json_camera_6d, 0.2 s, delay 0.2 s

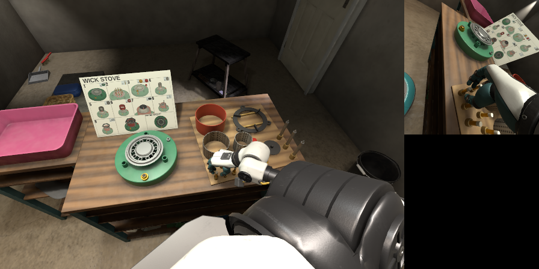R 66 156 771, -5 60 80, -90 -37 22, 21, tips 15 29 124, 24 65 125, 6 65 125, -10 40 66, -21 39 59. Base. Head -39 52. Camera 775, 0 -62 -78
{"arm": {"position": [0.066, 0.156, 0.771], "rotation": [-0.427, 0.711, -0.559, -0.903, -0.366, 0.224], "gripper": 0.021, "thumb": [0.015, 0.029, 0.124], "index": [0.024, 0.065, 0.125], "middle": [0.006, 0.065, 0.125], "ring": [-0.010, 0.040, 0.066], "little": [-0.021, 0.039, 0.059]}, "base": [0.000, 0.000, 0.000], "head": [-0.674, 0.901]}

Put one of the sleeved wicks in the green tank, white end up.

{"arm": {"position": [0.065, 0.159, 0.775], "rotation": [-0.427, 0.712, -0.558, -0.903, -0.366, 0.225], "gripper": 0.019, "thumb": [0.015, 0.031, 0.124], "index": [0.024, 0.063, 0.125], "middle": [0.006, 0.063, 0.125], "ring": [-0.010, 0.040, 0.066], "little": [-0.021, 0.039, 0.060]}, "base": [0.000, 0.000, 0.000], "head": [-0.673, 0.901]}
